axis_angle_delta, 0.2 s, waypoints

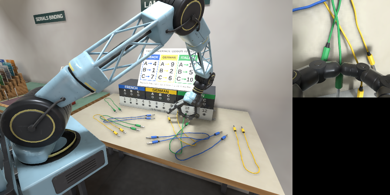R 750 -65 49, -22 27 -94, -33 88 33, 0, tips 0 -13 157, 30 100 174, 0 8 160, -30 100 174. Base. Camera 6 -466 501, 66 66 -36, 70 -72 -2

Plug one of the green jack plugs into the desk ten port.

position: 1.3 0.7 -0.6; rotation: 0.72 0.56 -0.41 0.6; thumb: 0.0 1.1 -0.6; index: 0.0 -0.4 0.1; middle: 0.0 -1.8 -1.1; ring: 0.0 -0.4 0.1
base: 0.0 0.0 0.0
